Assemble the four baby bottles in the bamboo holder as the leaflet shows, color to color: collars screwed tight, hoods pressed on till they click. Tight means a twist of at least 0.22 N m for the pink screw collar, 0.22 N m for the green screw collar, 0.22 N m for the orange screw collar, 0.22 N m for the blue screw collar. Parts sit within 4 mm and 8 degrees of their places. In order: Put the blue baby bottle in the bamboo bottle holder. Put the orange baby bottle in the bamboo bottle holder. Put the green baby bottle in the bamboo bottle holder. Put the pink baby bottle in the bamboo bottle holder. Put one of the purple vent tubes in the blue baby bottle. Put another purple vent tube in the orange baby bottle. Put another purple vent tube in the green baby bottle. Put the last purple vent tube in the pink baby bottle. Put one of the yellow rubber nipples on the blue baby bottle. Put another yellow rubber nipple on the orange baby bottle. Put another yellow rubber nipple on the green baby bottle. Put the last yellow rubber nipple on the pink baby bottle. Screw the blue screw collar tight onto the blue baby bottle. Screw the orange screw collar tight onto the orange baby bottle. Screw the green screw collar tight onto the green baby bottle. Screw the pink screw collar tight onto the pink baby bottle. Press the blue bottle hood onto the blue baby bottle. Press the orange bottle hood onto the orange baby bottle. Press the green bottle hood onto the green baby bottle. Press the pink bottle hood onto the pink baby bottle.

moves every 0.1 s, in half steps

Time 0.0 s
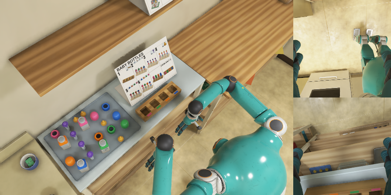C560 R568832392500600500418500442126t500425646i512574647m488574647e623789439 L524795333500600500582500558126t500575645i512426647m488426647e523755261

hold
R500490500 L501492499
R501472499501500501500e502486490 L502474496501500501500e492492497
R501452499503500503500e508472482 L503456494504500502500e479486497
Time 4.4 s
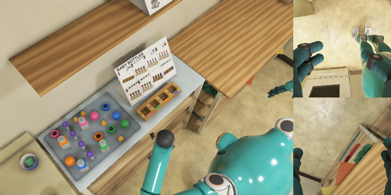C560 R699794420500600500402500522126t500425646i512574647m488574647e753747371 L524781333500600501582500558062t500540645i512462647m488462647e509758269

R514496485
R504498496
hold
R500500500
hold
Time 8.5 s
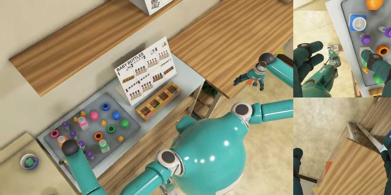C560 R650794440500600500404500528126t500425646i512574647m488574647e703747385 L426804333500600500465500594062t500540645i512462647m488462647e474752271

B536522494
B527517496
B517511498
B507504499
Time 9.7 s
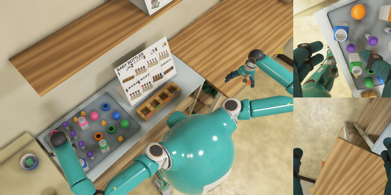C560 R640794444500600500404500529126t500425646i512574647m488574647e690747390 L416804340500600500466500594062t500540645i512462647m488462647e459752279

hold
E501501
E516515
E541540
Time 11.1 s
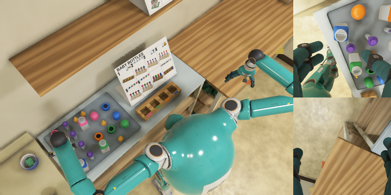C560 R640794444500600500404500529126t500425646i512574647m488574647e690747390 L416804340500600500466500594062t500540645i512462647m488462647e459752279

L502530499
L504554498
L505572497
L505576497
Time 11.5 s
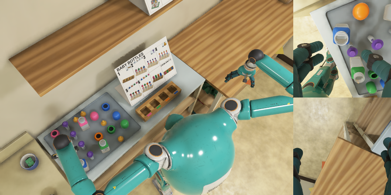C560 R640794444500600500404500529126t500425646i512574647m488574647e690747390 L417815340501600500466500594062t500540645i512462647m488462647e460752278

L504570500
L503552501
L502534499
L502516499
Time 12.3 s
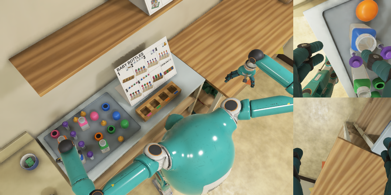C560 R640794444500600500404500529126t500425646i512574647m488574647e690747390 L417827340500600500466500594062t500540645i512462647m488462647e459752279

hold
L494494510
L488490522
L482492536
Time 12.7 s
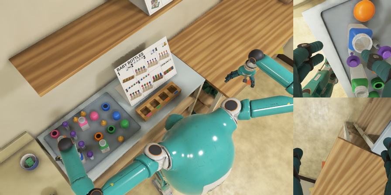C560 R640794444500600500404500529126t500425646i512574647m488574647e690747390 L416826342500600500466500594062t500540645i512462647m488462647e457752281

L478500545
L480508537
L486510525
L493506513
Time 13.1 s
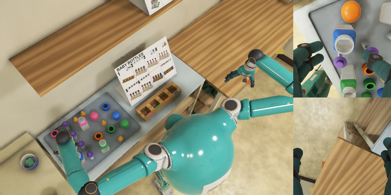C560 R640794444500600500404500529126t500425646i512574647m488574647e690747390 L412827350500600499466501594062t500540645i512462647m488462647e451754287

hold
hold
L500520500
L499542498500498500500
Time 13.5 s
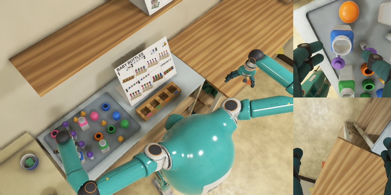C560 R640794444500600500404500529126t500425646i512574647m488574647e690747390 L412829350500600500466500594062t500540645i512462647m488462647e451754288

L499554498500496500500
L497554499
L498544501501498502500
L500528500
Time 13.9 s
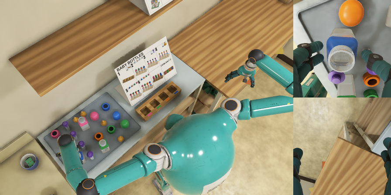C560 R640794444500600500404500529126t500425646i512574647m488574647e690747390 L412840350500600500464500593062t500540645i512462647m488462647e449755290

L500514500
hold
hold
Lt500496500i500504500m500504500
Lt500495500i500505500m500505500
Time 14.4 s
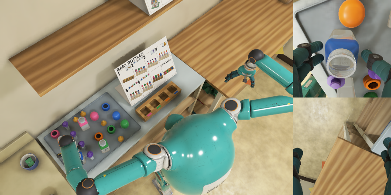C560 R640794444500600500404500529126t500425646i512574647m488574647e690747390 L412842350500600500464500593060t500540645i512462647m488462647e449756291

Lt500495500i500505500m500505500
Lt500495500i500505500m500505500
Lt500495500i500505500m500505500
Lt500495500i500505500m500505500
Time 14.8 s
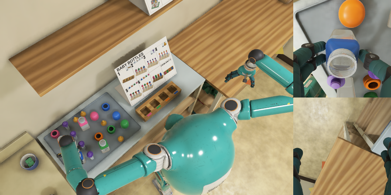C560 R640794444500600500404500529126t500425646i512574647m488574647e690747390 L412842350500600500464500593050t500534646i512467647m488467647e449756291

Lt500499500i500505500m500505500
Lt500495499i500504499m500504499
Lt500488497i500508498m500508498
Lt500482495i500511497m500511497
hold
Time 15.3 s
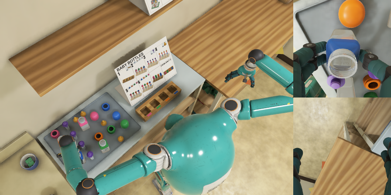C560 R640794444500600500404500529126t500425646i512574647m488574647e690747390 L412842350500600500464500593045t500532645i512470647m488470647e449756291

Li500512497m500512497
hold
Lt500484496
hold
L500496500
L500482500
L501460502
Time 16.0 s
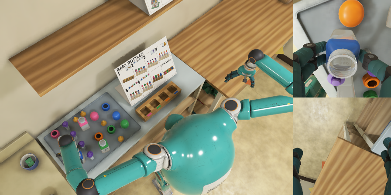C560 R640794444500600500404500529126t500425646i512574647m488574647e690747390 L412839350500600500464500593045t500532645i512470647m488470647e449755290

L504430503
L506404504
L519396515501498497500e508498489
L535402529501496497500
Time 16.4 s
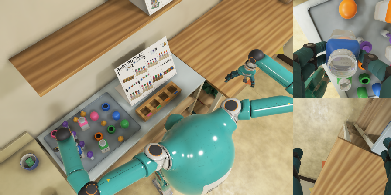C560 R640794444500600500404500529126t500425646i512574647m488574647e690747390 L415819352500600500463500593045t500532645i512470647m488470647e452754287

L557426550499496498500
L575450568499494498500
L587468579500494500500
L594480585500494500500
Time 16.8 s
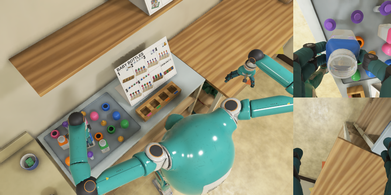C560 R640794444500600500404500529126t500425646i512574647m488574647e690747390 L429809365499600500459500591045t500532645i512470647m488470647e449754292

L595492586499492498500
L594500585499492498500
L594506585501492497500e466500587
L597510585501492497500e472496595
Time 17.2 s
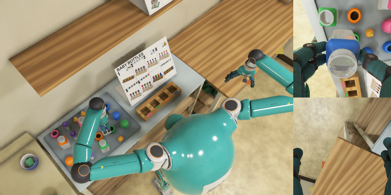C560 R640794444500600500404500529126t500425646i512574647m488574647e690747390 L453808385500600500453500589045t500532645i512470647m488470647e441754309

L597512585502494499500
L596518584500494500500
L594516585502492499500
L594518585501492497500
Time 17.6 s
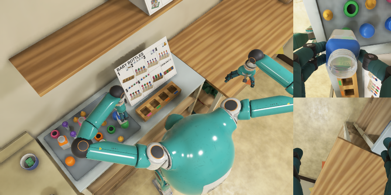C560 R640794444500600500404500529126t500425646i512574647m488574647e690747389 L474812403500600500449500586045t500532645i512470647m488470647e437755334

L597518585499492498500
L596518584500492500500e529500624
L595518582502494499500e540500619
L596518584502494499500e550504616
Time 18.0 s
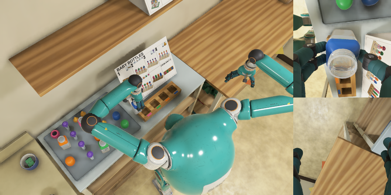C560 R640794444501600500404501529126t500425646i512574647m488574647e690747390 L496816421500600499445500583045t500532645i512470647m488470647e444755362

L595520582499492498500e559510612
L596514584502492499500e568506603
L595518582502494499500
L595520582502494499500
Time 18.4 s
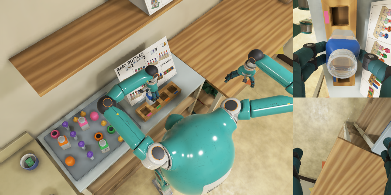C560 R640794444501600500404501529126t500425646i512574647m488574647e690747390 L517820439500600499440500580045t500532645i512470647m488470647e459758386

L596516584502492499500
L596518584500492500500
L595518582500494500500
L594520580502494499500
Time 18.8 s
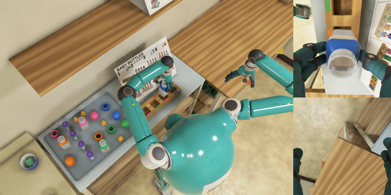C560 R640794444500600500404501529126t500425646i512574647m488574647e690747390 L538824457500600499436501577045t500532645i512470647m488470647e482761403

L584520572502494499500
L570518563502494499500
L549520543502496499500
L528522524502498499500
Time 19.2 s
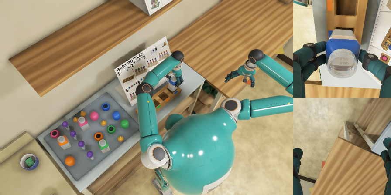C560 R640794444500600500404500529126t500425646i512574647m488574647e690747390 L551827468500600499433500574045t500532645i512470647m488470647e504766411

L508514512
L500504504
hold
hold
L491506500
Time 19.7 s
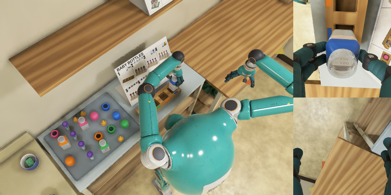C560 R640794444500600500404500529126t500425646i512574647m488574647e690747390 L553829470500600500433500574045t500532645i512470647m488470647e506768411

L484516499500498500500
L488528499
L496538500
L500536500
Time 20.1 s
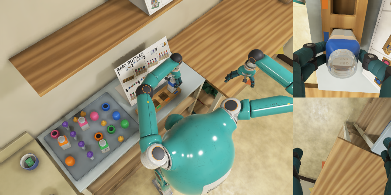C560 R640794444500600500404500529126t500425646i512574647m488574647e690747390 L551835470500600500432500574045t500532645i512470646m488470646e504771411

L498530501
L498522501
L498516501
L498508501
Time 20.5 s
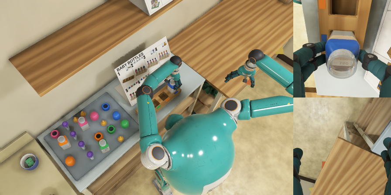C560 R640794444500600500404500529126t500425646i512574647m488574647e690747389 L551839470500600500432500574044t500531645i512469646m488469646e504773412

hold
hold
L496504502t500492499i500507499m500507499
L496500500t500501500i500501500m500501500
Lt500502500i500499500m500499500
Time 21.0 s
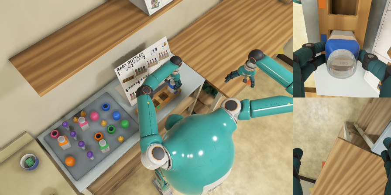C560 R640794444500600500404500529126t500425646i512574647m488574647e690747390 L551839470500600500432500574046t500532645i512469646m488469647e504773412

Lt500503500i500497500m500497500
Lt500503500i500496500m500496500
L500500500t500503500
hold
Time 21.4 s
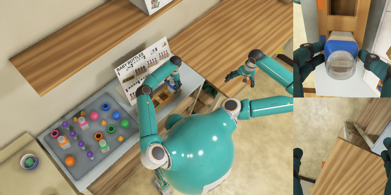C560 R640794444500600500404500529126t500425646i512574647m488574647e690747390 L550839470500600500432500573053t500535645i512465647m488465647e503773412

hold
Lt500501500
hold
L500490500
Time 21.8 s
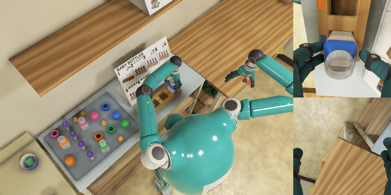C560 R640794444500600500404500529126t500425646i512574647m488574647e690747389 L550839470500600500432500574055t500536645i512464646m488464647e503773412

L500474500
L498452501
L497432499
L487432493i500499500
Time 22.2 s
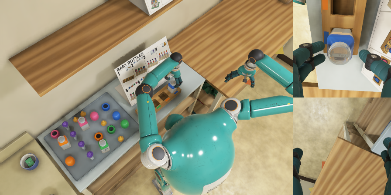C560 R640794444500600500404500529126t500425646i512574647m488574647e690747390 L550830470500600500432500573055t500536645i512464646m488464647e503768411

L469448482t500501500
L443472468500502500500t500504500i500497500m500497500
L418488454
L400498445500502500500
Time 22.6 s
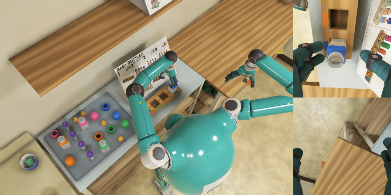C560 R640794444500600500404500529126t500425646i512574647m488574647e690747390 L541822465500600500433500574058t500538645i512463646m488463647e488762406

L396502441500502500500
L394504437498504501500
L394502437
L393502440498502501500
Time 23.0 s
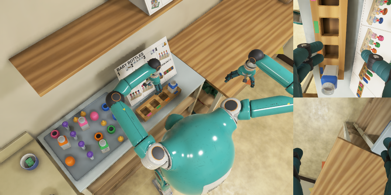C560 R640794444500600500404500529126t500425646i512574647m488574647e690747389 L515823450500600500434500575061t500540645i512462646m488462647e465761393

L392502438500502500500
L395504439500502500500
L395502439498502501500
L395502439498502501500
